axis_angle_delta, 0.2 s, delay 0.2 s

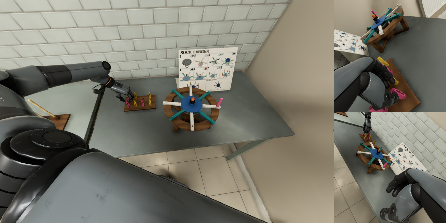R 422 -419 1152, 1 0 -100, 62 79 0, 38, tips 17 20 124, 26 74 124, 6 74 124, -13 40 67. L 489 445 885, 0 2 -100, -41 91 2, 20, tips 17 -28 123, 25 -65 125, 6 -65 125, -13 -40 67. Base. Camera 119 25 1445, 55 20 -81, 35 -94 0

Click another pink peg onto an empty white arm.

right position: 0.0 0.0 0.0; gripper: 3.8; thumb: 0.0 -0.1 0.0; index: 0.0 0.0 0.0; middle: 0.0 0.0 0.0; ring: 0.0 0.0 0.0
left position: -0.1 0.0 -1.4; rotation: 0.90 0.41 -0.16 0.1; gripper: 1.0; thumb: 0.0 -0.5 0.0; index: -0.1 0.6 0.0; middle: 0.0 0.5 0.0; ring: 0.0 0.0 0.0
base: 0.0 0.0 0.0
